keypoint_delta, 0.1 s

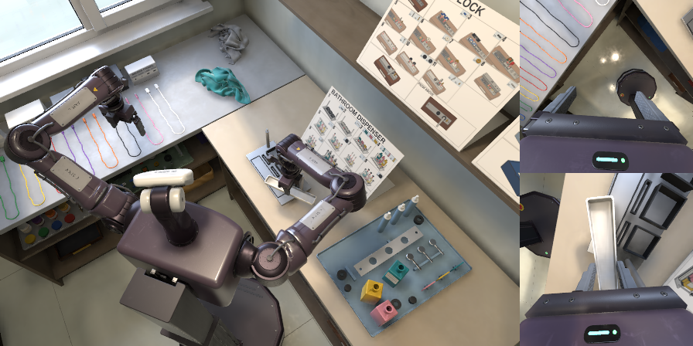R 40 1317 720, 1 100 -1, 50 0 87, 39. L -541 1038 833, 0 100 0, 94 0 -35, 110. Base. Camera 2190, -5 86 52, 100 6 0

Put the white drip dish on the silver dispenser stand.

R457503545495500517503499486 L499500500501500500501500500
